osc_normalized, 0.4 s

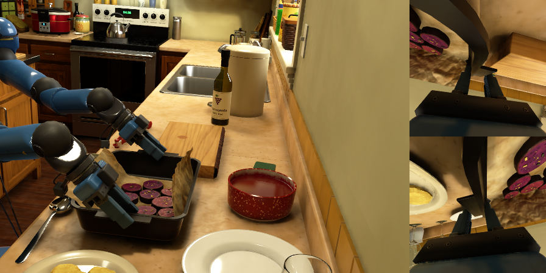R 793 -583 995, 69 6 -72, 0 100 9, 32. L 789 -219 1000, 79 -4 -61, 0 100 -7, 32. Camera 1006 -1408 1478, -7 94 -33, 99 10 7

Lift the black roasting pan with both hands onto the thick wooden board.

[0.000, 0.006, 0.131, 0.000, 0.000, 0.001, 0.74, -0.004, 0.006, 0.125, 0.000, 0.000, 0.001, 0.74]
